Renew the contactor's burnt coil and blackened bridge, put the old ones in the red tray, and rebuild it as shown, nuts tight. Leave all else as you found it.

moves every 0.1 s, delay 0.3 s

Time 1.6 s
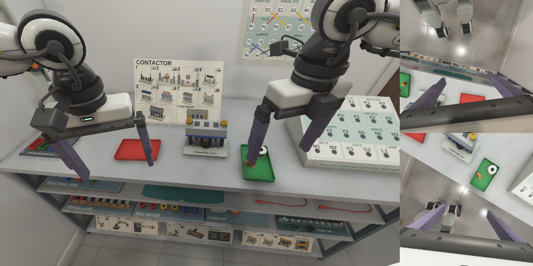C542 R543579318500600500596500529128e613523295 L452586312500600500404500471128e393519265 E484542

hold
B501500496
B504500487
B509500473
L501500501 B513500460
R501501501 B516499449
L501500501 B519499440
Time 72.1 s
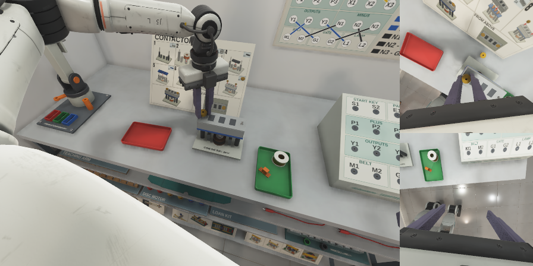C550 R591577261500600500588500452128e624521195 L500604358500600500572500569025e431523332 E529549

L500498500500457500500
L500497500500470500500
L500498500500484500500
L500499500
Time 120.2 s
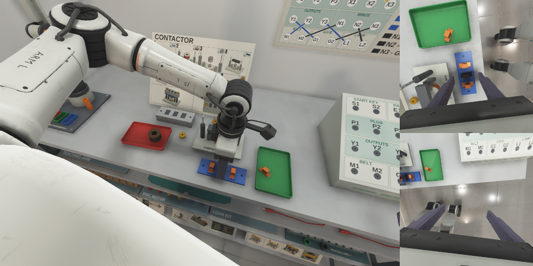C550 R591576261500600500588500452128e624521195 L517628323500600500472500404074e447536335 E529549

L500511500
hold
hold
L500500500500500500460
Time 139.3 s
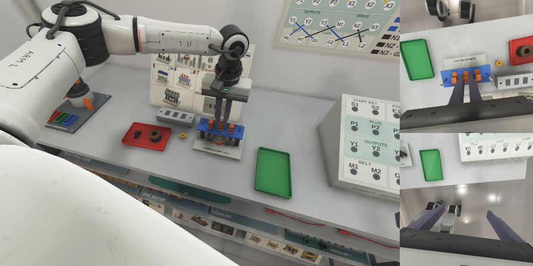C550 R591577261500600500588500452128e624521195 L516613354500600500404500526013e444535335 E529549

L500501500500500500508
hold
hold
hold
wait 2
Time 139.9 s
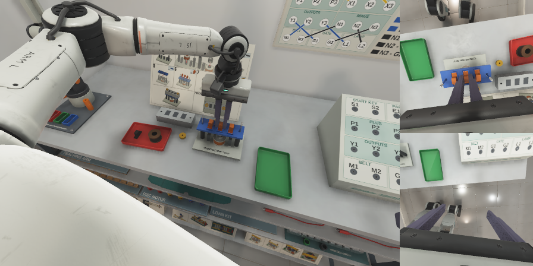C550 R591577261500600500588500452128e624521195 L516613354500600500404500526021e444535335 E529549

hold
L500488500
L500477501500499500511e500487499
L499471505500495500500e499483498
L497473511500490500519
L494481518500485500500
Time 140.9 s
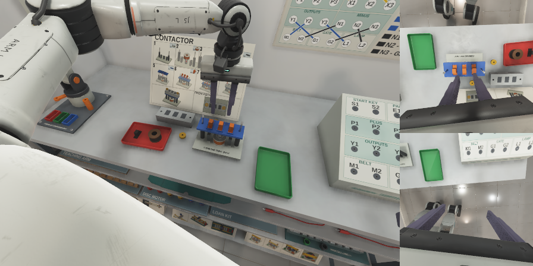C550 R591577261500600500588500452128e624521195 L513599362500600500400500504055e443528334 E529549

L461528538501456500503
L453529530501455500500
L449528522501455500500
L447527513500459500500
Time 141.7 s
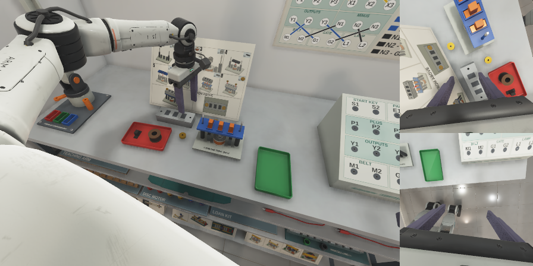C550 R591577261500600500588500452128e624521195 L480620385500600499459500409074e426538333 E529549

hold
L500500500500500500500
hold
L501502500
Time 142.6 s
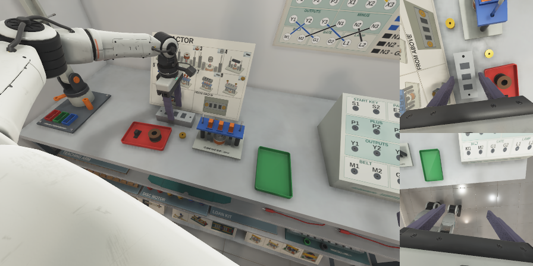C550 R591576261500600500588500452128e624521195 L472628385500600500472500404074e423541332 E529549

hold
L500500500
L500500500500500500460
L500500500500500500460
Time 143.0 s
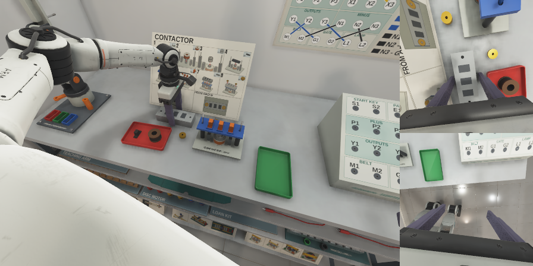C550 R591576261500600500588500452128e624521195 L472635385500600500472500404074e424543332 E529549

L500500500500500500460
L500500500500500500460
L500500500500500500490
L500500500500500500490
L500500500500500500490
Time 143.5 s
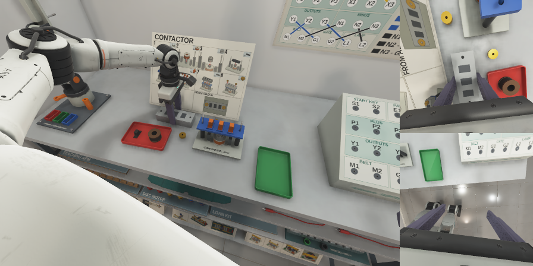C550 R591576261500600500588500452128e624521195 L472635385500600500472500404057e423543332 E529549

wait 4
L502489500
L506476500
L520466500
L534462499
L546464495
L551467490
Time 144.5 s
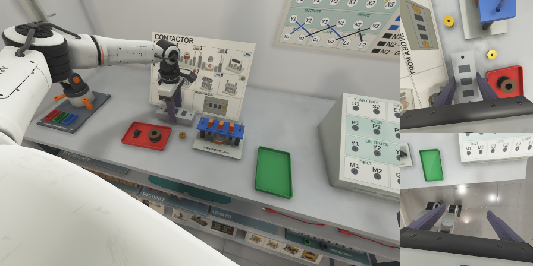C550 R591576261500600500588500452128e625521195 L476626385501600501472501404057e425540333 E529549

L550468482e532484503
L546468475e526482501
L540468466e517481499
L534470459
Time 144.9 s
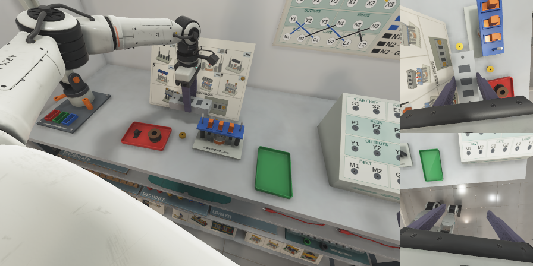C550 R591576261500600500588500452128e624521195 L497611381500600500472500404057e438533334 E529549

L527474456
L520480458499499500500
L513491468
L507503479
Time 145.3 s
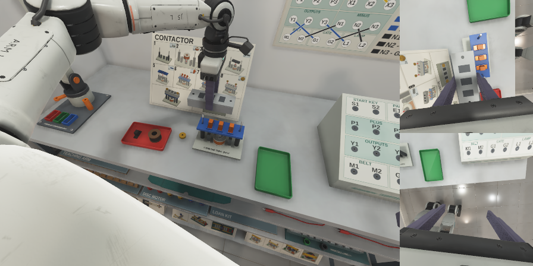C550 R591577261500600500588500452128e624521195 L511599367500600501472501404057e443526334 E529549

L503516490
L501524497
L500524499
L500519500
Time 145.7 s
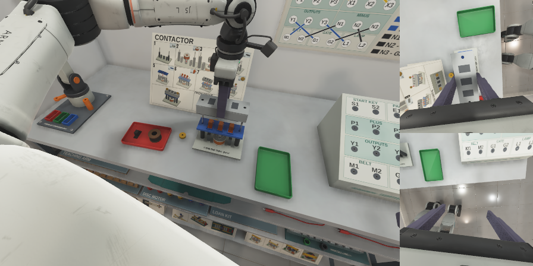C550 R591577261500600500588500452128e624521195 L516599354500600501473500404057e444525334 E529549

L499511500
hold
hold
hold
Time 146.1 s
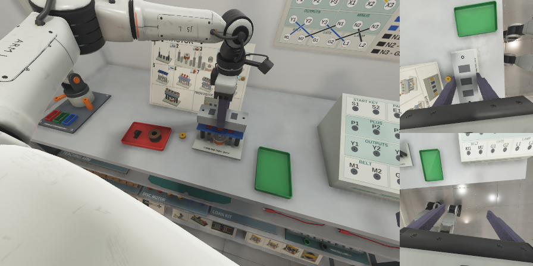C550 R591577261500600500588500452128e624521195 L516607354500600500473500404057e444529334 E529549

L500501501
L501502501
L501504500
L500505500
L499506500
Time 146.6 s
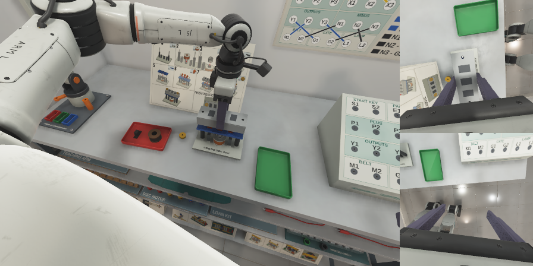C550 R591577261500600500588500452128e624521195 L516608354500600500473500404057e444529334 E529549

L500507500
L500508500
L500508500500500500513
L500505500
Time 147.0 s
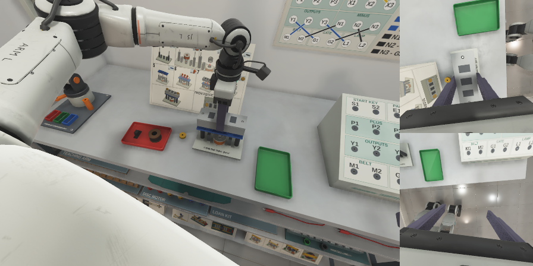C550 R591577261500600500588500452128e624521195 L516610354500600500473500404057e445531334 E529549

hold
hold
hold
hold
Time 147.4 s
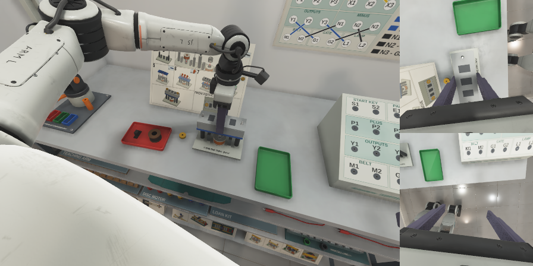C550 R591577261500600500588500452128e624521195 L516612354500600500473500404068e445532335 E529549

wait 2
L500489500
L499479500500500500497e497486498
L495478501
L488483502
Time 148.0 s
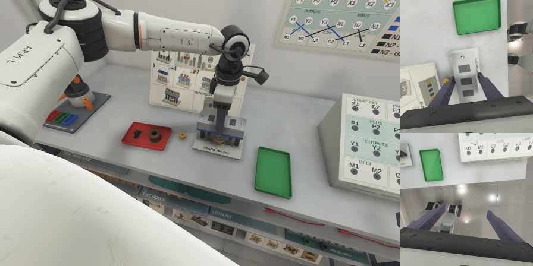C550 R591577261500600500588500452128e624521195 L516611354500600500473500404070e445531334 E529549

L473491506
L458496509500498500483
L449499510500485500500
L447501510499471500495
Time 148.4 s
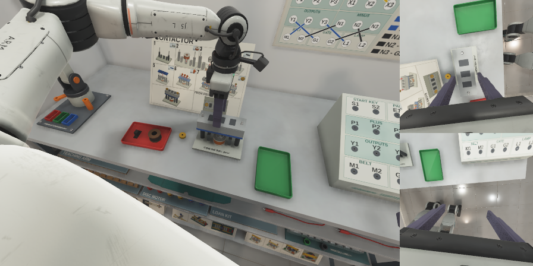C550 R591577261500600500588500452128e624521195 L507603356500600500474500404057e438527334 E529549

L456505509499467500500
L467512507500467501500
L478525504500464501500
L485537503500461500500e493511499
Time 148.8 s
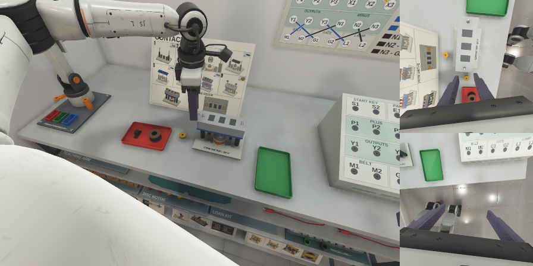C550 R591577261500600500588500452128e625521195 L489604359501600500508500400045e419528330 E529549

L490544502500459500500e499511501
L495544501500461500500
L498537500500472500500
L499526500500485500500
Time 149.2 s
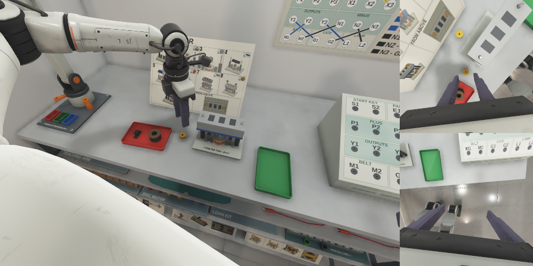C550 R591577261500600500588500452128e624521195 L481619361500600500562500421045e415533329 E529549

L500513500501494500500
hold
hold
L500500501
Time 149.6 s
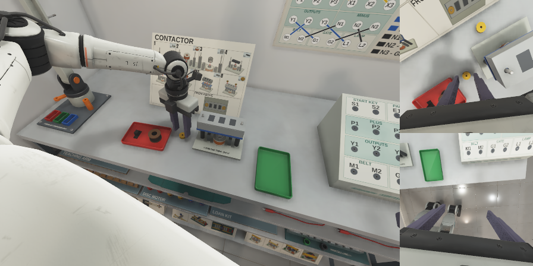C550 R591577261500600500588500452128e624521195 L480631361500600500581500442045e417537330 E529549

L500501501
L500507500
L501512500
L500514500
L500512500
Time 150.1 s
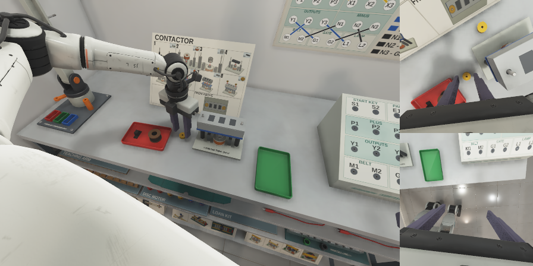C550 R591577261500600500588500452128e624521195 L480632361500600500581500442045e417538330 E529549

L500506500
L500502500
hold
L500500500500500500460
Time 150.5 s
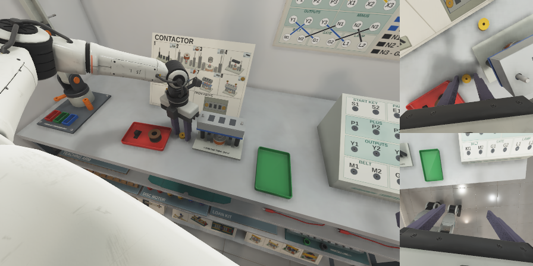C550 R591577261500600500588500452128e624521195 L481637361500600500581500442045e418540331 E529549

L500500500500500500460
L500500500499500500460
hold
L500500500500500500461
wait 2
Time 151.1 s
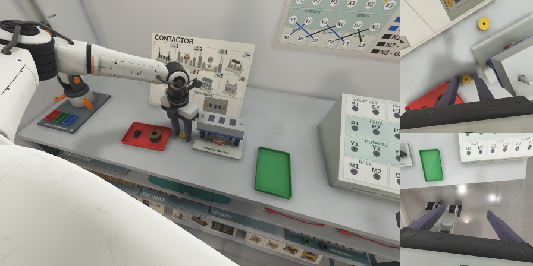C550 R591577261500600500588500452128e624521195 L480637361500600500581500442027e418540331 E529549

hold
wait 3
L500489500500497500500
L501478500500492500500
L502470500500479500500
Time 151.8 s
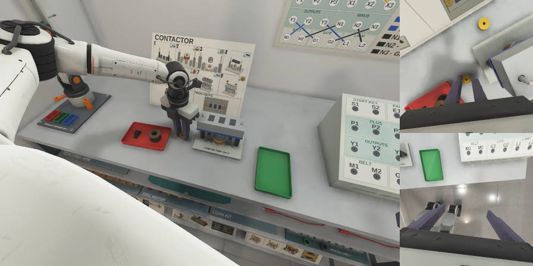C550 R591577261500600500588500452128e624521195 L480637361500600500581500442027e418540331 E529549

L504468499500466500500e499486499
L506467499500459500500e500485499
L507468499500456500500e504484500
L509469499499455500500
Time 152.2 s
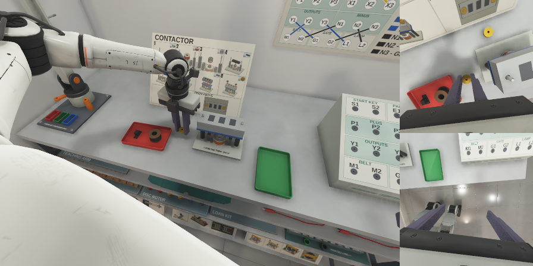C550 R591577261500600500588500452128e624521195 L482623361500600500597500477027e416535330 E529549

L511469498499455500500
L512470498500455500500
L514470498500455500500
L515471498500455500500
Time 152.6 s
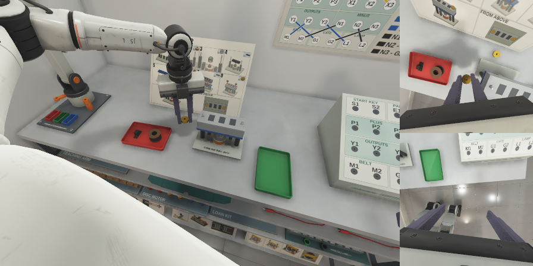C550 R591577261500600500588500452128e624521195 L485611360500600500593500536027e418529330 E529549

L516472499500455500500e515484501
L517474498499458500500e516483500
L517477498499462500500
L517482498500473500500
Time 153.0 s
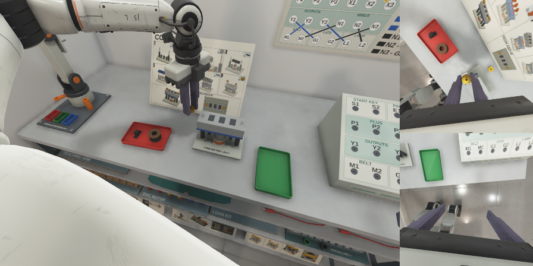C550 R591577261500600500588500452128e624521195 L492598360500600501549499587027e423522330 E529549

L516488498500485500500
L510498498500493500500
L504506500
L501507500
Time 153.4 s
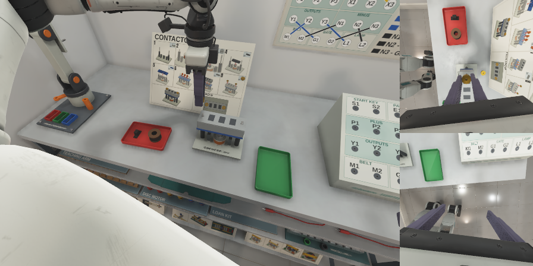C550 R591576261500600500588500452128e624521195 L499590359500600500510500600027e430517330 E529549

L500503500
hold
hold
L499505500500494500500
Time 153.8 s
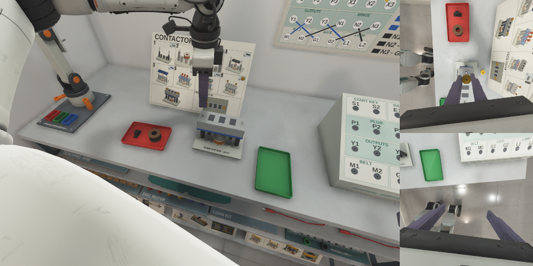C550 R591576261500600500588500452128e624521195 L500591358500600500508500600027e431518331 E529549

L498511500500489500500
L499519500500492500500
L500523500
L500519500
L500512500
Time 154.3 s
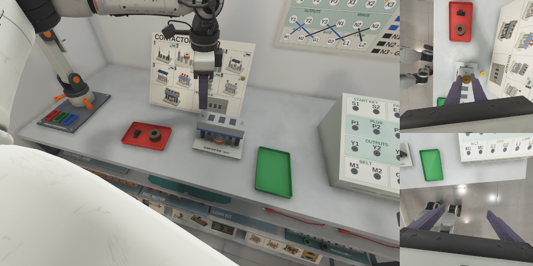C550 R591576261500600500588500452128e624521195 L500596359500600500497500600027e431520331 E529549

L500508500
L500507500
L500506500
hold
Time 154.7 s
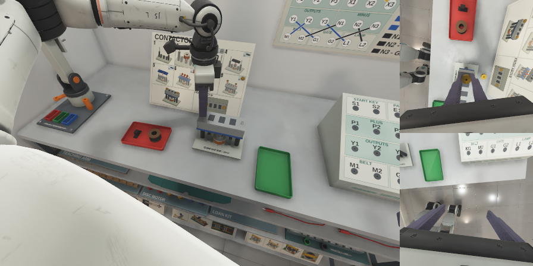C550 R591576261500600500588500452128e624521195 L500602358500600500497500600027e431522332 E529549

L500501500
hold
hold
L500501500500519500500
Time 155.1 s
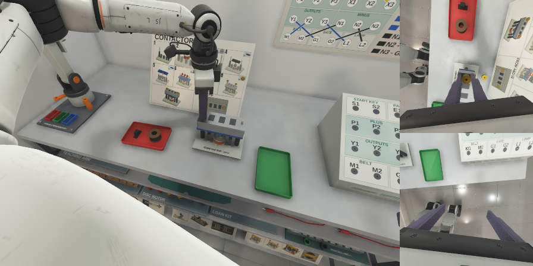C550 R591576261500600500588500452128e624521195 L500604359500600500497500600027e431523332 E529549

L500501500500539500500
L500501500500550500500
L500501500500555500500e498502500
L500501500500557500500
L500501500500557500500
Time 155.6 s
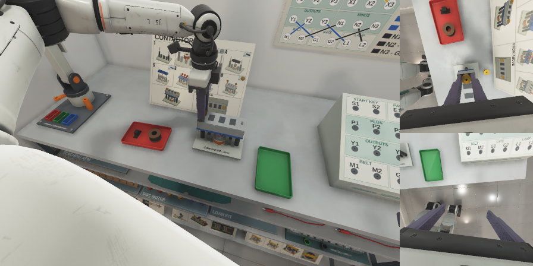C550 R591576261500600500588500452128e624521195 L500604359500600500554500584026e431525332 E529549

L500501500500557500500
L500501500500557500500
L499501499500557500500e499501500
L499501499500557500500
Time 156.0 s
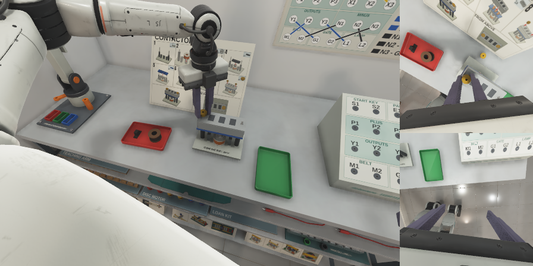C550 R591577261500600500588500452128e624521195 L500604359500600500599500514026e430526333 E529549

L499501499500557500500
L499501500500557500500
L499501500500557500500
L498501500500557500500e499500500
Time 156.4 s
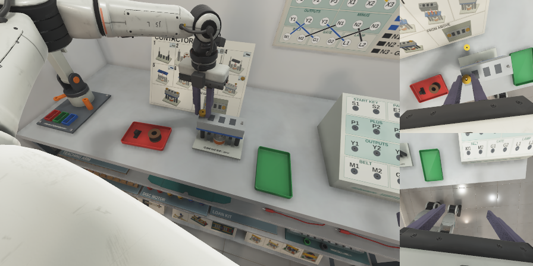C550 R591576261500600500588500452128e624521195 L500604359500600500574500433026e430527333 E529549

L498501500500557501500
L498501500501556501500
L498501500500556500500
L498501500500557500500
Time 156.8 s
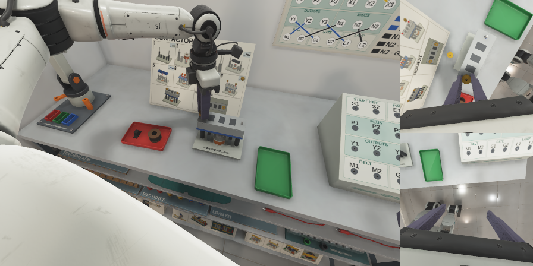C550 R591577261500600500588500452128e624521195 L500604359500600500497500400026e430528333 E529549

L498501501501557500500
L498501501501557501500
L498501501501557501500e500500500
L499501501500557500500
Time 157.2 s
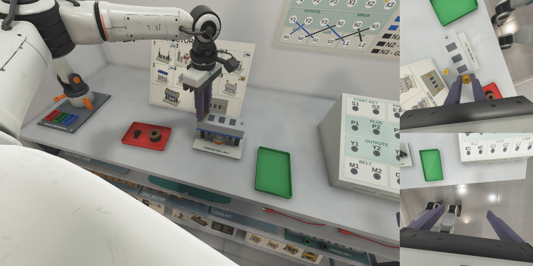C550 R591577261500600500588500452128e624521195 L500604358501600500429500429026e429531333 E529549

L499501501500557500500
L499501501501557500500
L499501501501557500500
L499501501500554501511e501499500
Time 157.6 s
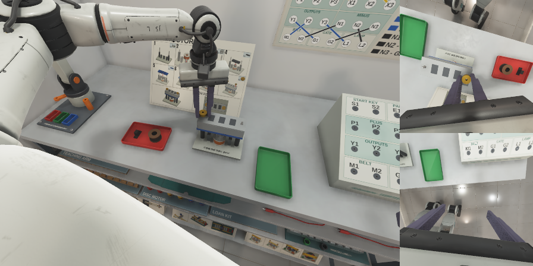C550 R591577261500600500588500452128e624521195 L500605358500600500402500519026e429532333 E529549

L499501501500543501500
L500501501501531500500
L501500500501517500500
L501500500500505500500
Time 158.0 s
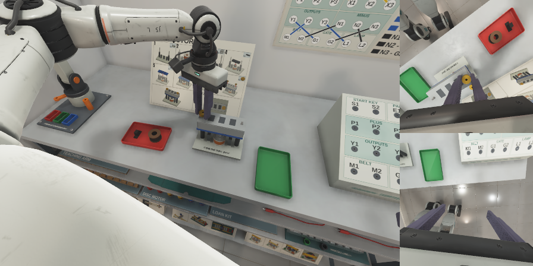C550 R591577261500600500588500452128e624521195 L500605359500600500439500579037e429532333 E529549

L500500500
L500500500
hold
hold
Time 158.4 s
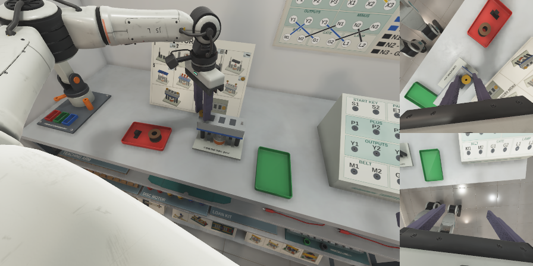C550 R591577261500600500588500452128e624521195 L500605359500600500447500585037e429532333 E529549

L500500500500481500500
L500500500500460500500
L500500500500450500500
L500500500500446500500e502496500
L500500500500444500500
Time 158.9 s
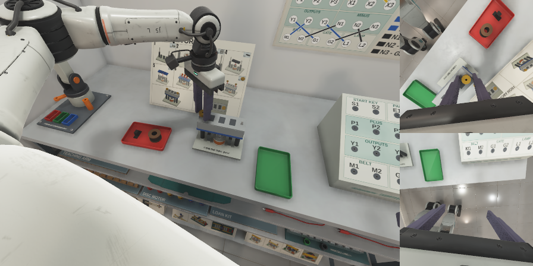C550 R591577261500600500588500452128e624521195 L500605359500600500424500565037e429532333 E529549

L500499500500443499500
L500499500500443499500
L500500500500443500500e502496500
L500500500500443500500
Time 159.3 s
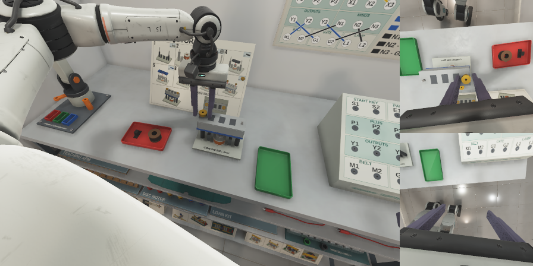C550 R591577261500600500588500452128e624521195 L500605359500600500400500498037e429531333 E529549

L500500500500443500500
L500500500500443499500
L500500500500443499500e501497500
L500500500500444500500
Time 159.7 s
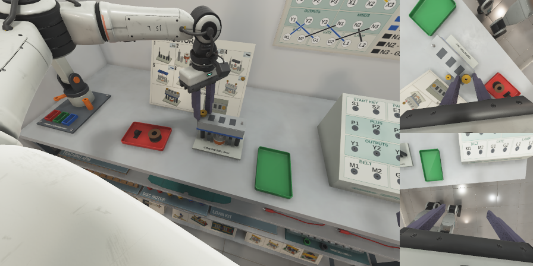C550 R591577261500600500588500452128e624521195 L500605359500600500446500416037e430530333 E529549

L501499500500444500500
L500500500500443500500e500494499
L500500500500443500500
L500500500500443499500
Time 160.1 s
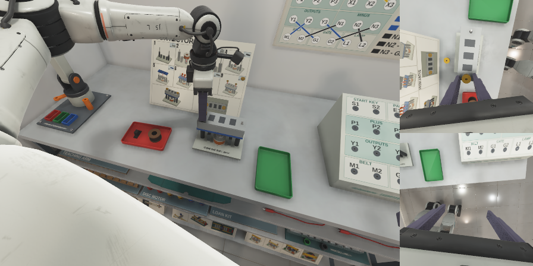C550 R591577261500600500588500452128e624521195 L500605359500600500518500402037e430529333 E529549

L500500500500443499500
L500500500500444500500
L500500500500444500500
L500500500500443500500e501494499
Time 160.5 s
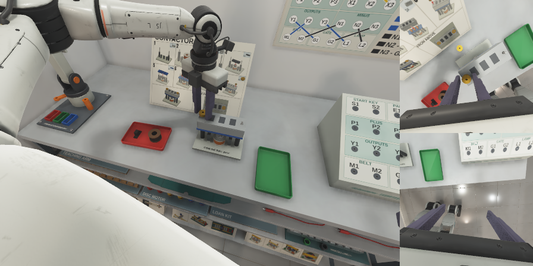C550 R591577261500600500588500452128e624521195 L500605359500600500592500460037e430527333 E529549

L500500500500443500500
L500499500500443500500
L500500500500443500500
L500500500500444500500
